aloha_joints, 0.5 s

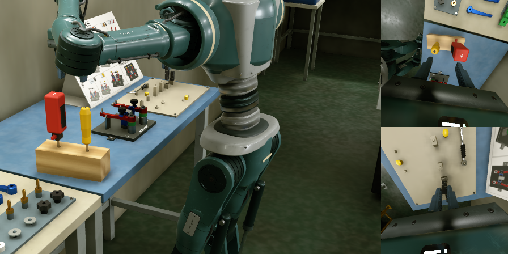R joints 64 61 -71 82 -102 84 101, 491 -406 93, 1 0 -100, 99 16 1, 14. L joints 104 84 -87 131 -78 102 -32, 312 330 274, 0 0 -100, 99 17 0, 56. Torso joints 487. Base. Camera -663 1384 734, 46 -80 -39, -86 -52 4
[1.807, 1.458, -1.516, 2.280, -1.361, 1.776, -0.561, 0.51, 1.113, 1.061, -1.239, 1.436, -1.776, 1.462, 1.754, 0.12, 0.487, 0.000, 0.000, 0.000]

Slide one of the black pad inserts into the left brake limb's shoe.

[1.807, 1.458, -1.516, 2.280, -1.361, 1.776, -0.561, 0.51, 1.212, 1.073, -1.203, 1.626, -1.736, 1.622, 1.584, 0.00, 0.487, 0.000, 0.000, 0.000]
